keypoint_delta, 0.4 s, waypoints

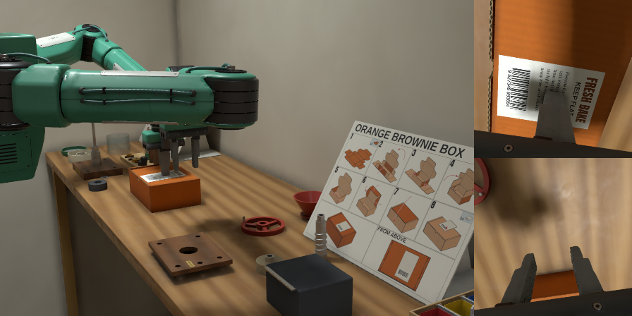R -138 360 1378, -1 100 1, -90 0 -43, 40. L -217 432 1577, 0 100 0, 90 0 43, 0. Base. Camera 521, -1 24 97, 100 3 0

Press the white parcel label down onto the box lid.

R501500501 L498472503519500509481500491 B500500500
